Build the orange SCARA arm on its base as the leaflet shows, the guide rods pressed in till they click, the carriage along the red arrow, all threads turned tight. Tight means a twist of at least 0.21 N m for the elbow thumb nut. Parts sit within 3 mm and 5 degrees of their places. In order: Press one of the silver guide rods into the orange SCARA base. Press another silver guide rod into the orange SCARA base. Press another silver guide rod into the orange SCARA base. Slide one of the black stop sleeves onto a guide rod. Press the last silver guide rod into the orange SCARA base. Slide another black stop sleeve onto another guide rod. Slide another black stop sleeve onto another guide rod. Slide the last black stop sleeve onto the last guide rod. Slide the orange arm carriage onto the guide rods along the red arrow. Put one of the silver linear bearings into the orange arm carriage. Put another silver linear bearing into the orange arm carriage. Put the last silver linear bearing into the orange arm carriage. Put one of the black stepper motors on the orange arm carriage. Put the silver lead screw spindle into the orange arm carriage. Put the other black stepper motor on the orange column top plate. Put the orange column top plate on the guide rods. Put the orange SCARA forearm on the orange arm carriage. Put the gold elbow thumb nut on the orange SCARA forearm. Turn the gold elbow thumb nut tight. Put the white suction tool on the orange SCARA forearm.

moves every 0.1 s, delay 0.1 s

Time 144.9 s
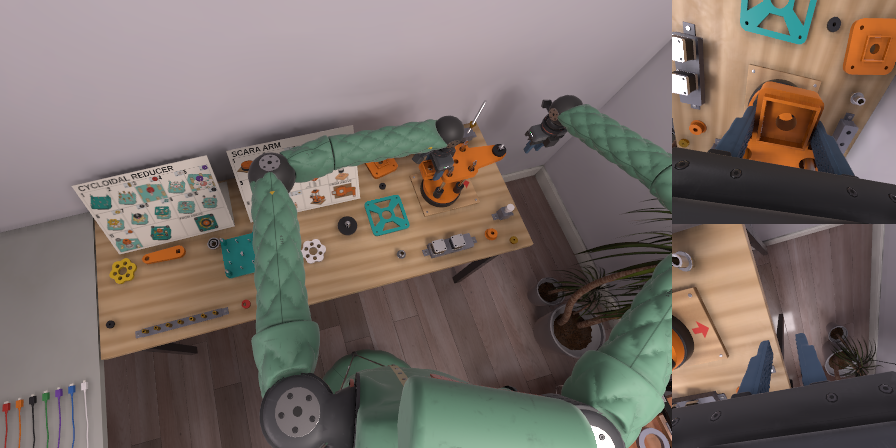C570 R667792428500600501597500526028e696686313 L577785403504600501474500597060e456715358

L499530499e511517498
L499530499
L499530499
L499530497
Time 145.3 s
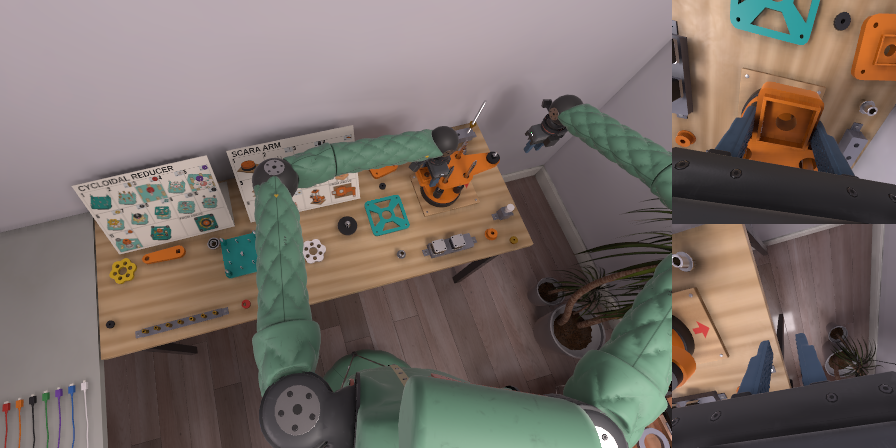C570 R667792428500600501597500526028e696686313 L577799403503600501474500597060e458721357

L500520499
L500512499
hold
L499498499
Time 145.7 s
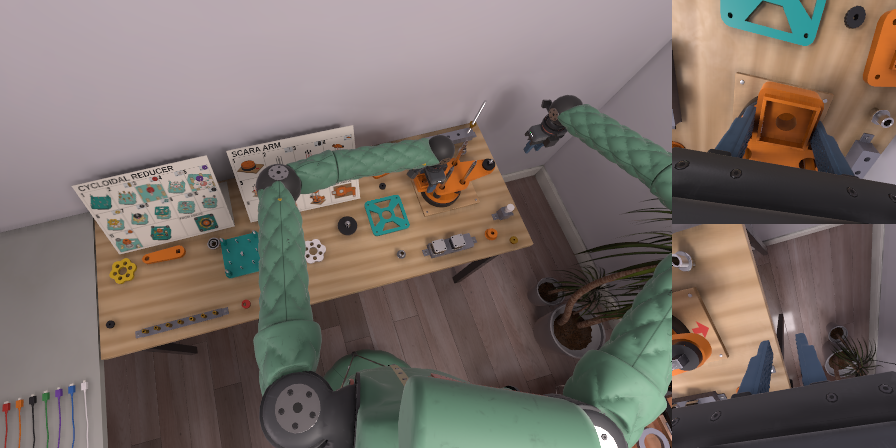C570 R667792428500600501597500526028e696685313 L577806403504600501474500597060e459725356

hold
hold
L499498499
L499500499500499499500
L499502499
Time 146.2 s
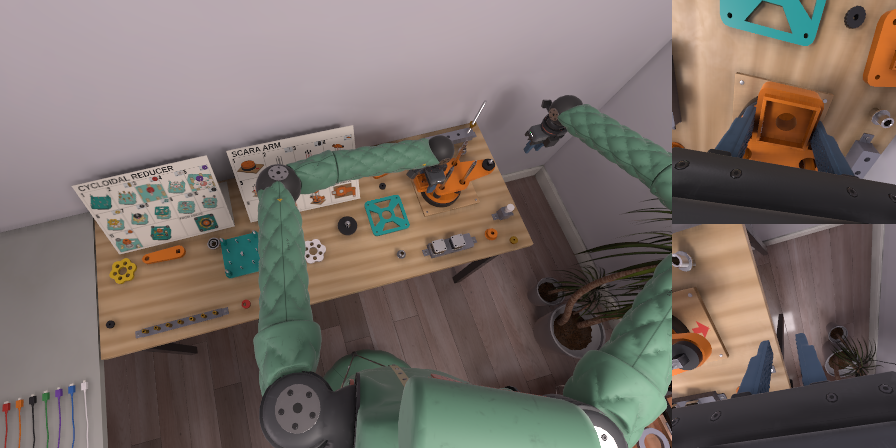C570 R667792428500600501597500526028e696686313 L577806403504600501474500597060e459725356

L499503499
L499502499
hold
hold
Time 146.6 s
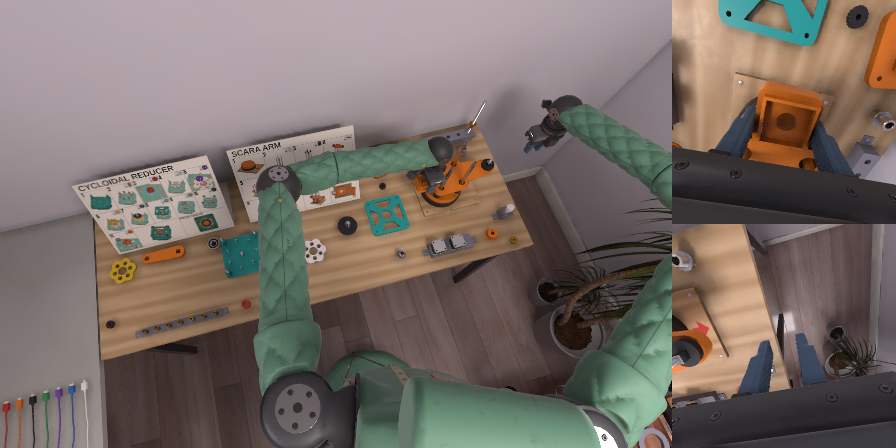C570 R667792428500600501597500526028e696685313 L577808403504600501474500596060e459726356

L499500499
hold
L499498499500500499500
hold
hold
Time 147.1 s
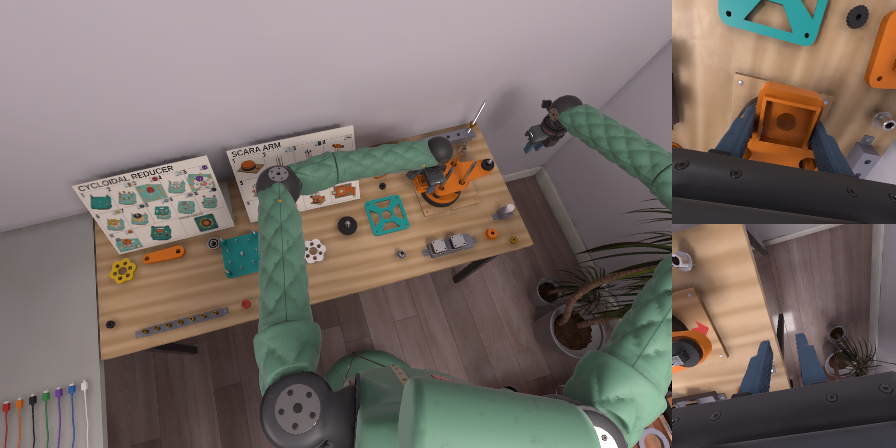C570 R667792428500600501597500526028e696686313 L577808403504600501474500596060e459726356

hold
L499497499
hold
hold
